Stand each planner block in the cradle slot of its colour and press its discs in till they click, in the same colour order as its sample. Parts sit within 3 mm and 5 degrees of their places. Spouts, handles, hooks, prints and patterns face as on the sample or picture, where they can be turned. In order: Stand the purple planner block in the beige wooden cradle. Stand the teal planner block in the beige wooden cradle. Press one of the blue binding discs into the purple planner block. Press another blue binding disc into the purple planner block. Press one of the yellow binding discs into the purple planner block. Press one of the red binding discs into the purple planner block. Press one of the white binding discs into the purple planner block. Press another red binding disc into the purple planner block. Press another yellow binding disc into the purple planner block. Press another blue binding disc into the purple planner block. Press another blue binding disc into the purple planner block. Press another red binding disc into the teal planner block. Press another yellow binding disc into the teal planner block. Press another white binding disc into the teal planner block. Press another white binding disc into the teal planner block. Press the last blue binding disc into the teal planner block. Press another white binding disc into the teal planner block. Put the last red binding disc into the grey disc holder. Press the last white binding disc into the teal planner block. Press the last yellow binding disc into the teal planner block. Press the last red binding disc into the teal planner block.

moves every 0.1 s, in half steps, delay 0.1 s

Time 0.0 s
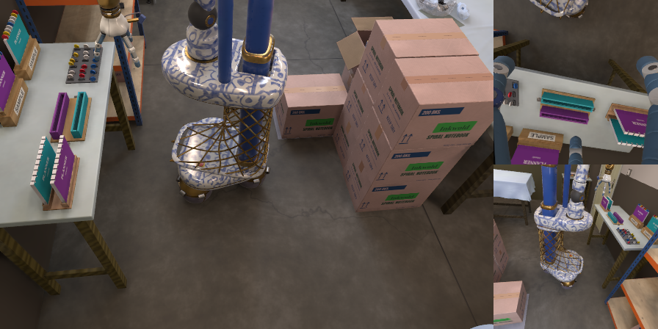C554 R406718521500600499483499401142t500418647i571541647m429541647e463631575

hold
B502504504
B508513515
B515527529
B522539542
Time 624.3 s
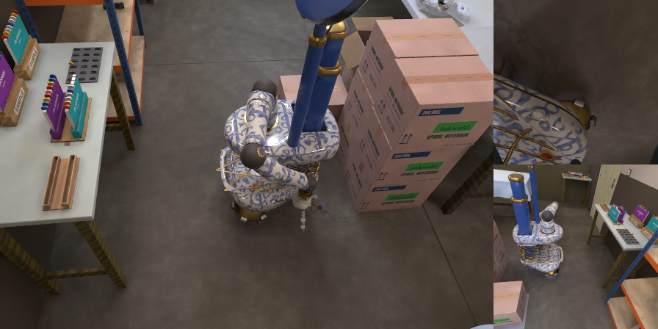C554 R586900475500600502419501441142t500391627i594554630m404555629e524786468

R500498500
hold
hold
Rt500502502i500500501m502499502
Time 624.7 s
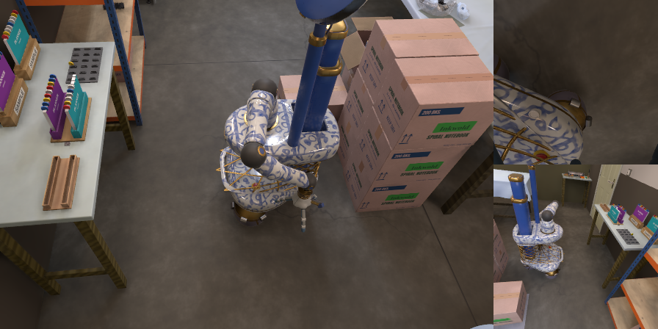C554 R586900475500600500420500440142t500391627i594554630m404555629e524785467

Rt500509508i493496507m509495508
Rt500518514i484490513m517490513
Rt500523516i479488515m521488515
Rt500518511i483490511m517490511
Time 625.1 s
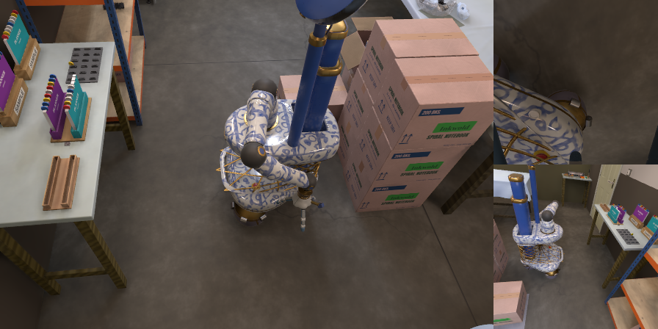C554 R586900475500600500420500440142t500404638i585549638m415548638e524785467

hold
Rt500504502
Rm502499501
Re503498499
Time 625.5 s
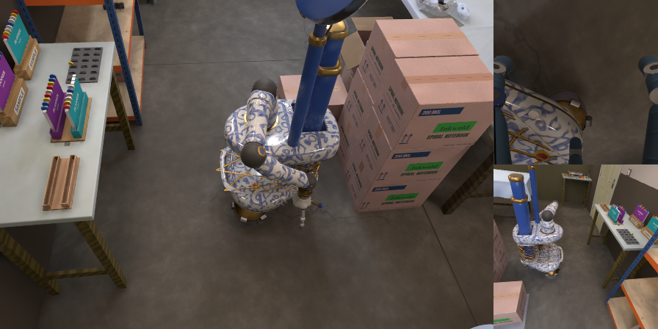C554 R586900475500600500420500440142t500418646i572541646m428541646e524785467

R500494500e500494500
R499480502e500482500
R499464502e499466502
R500454500e500456500
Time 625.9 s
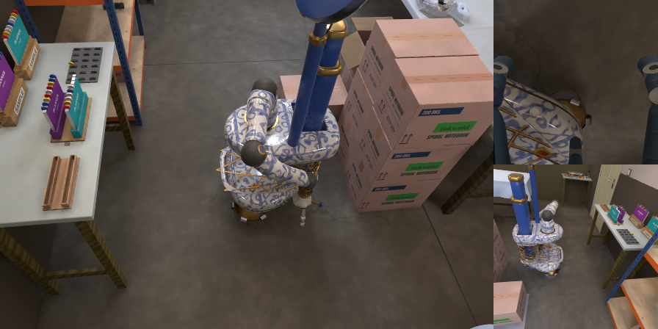C554 R586897475500600500420500440142t500418647i572541646m429541646e524783467

R500450500e500452500
R500458500e500460500
R500466500e499466502
R498460499e500462500
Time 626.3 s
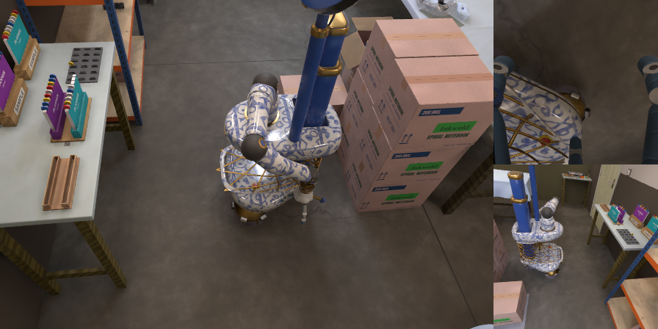C554 R586887475500600500420500440142t500418647i572541646m429541646e524774467

R498462499e502464501
R500464500e500466500
R500470500e502470501
R500466500e502464501
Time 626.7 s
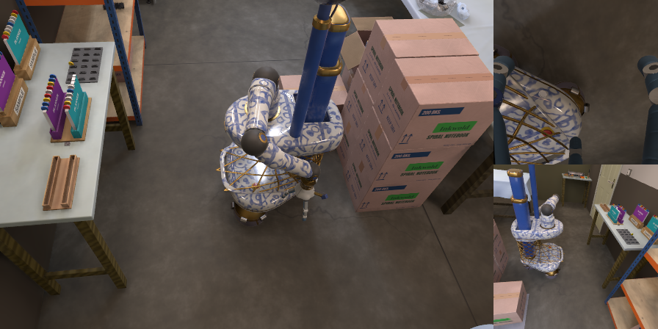C554 R586880475500600500420500440142t500418647i572541646m429541646e524766467

R500468500e504464500
R500478500
hold
hold
